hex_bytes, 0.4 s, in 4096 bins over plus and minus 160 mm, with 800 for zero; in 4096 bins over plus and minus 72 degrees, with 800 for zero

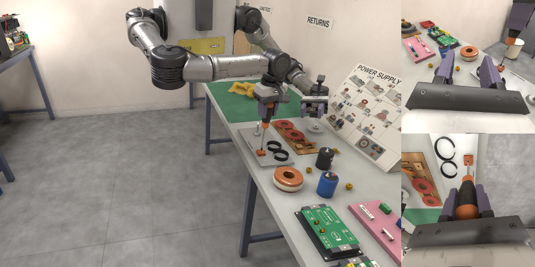R 229 388 781, 0 100 2, -94 1 -35, 29. L 404 413 829, -50 1 -87, -85 21 49, 46. Base. Camera 1429, 0 52 85, 100 0 0

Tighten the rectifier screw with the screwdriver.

7FF7FC80280C810D4EFEC80080080080080080081D800800800
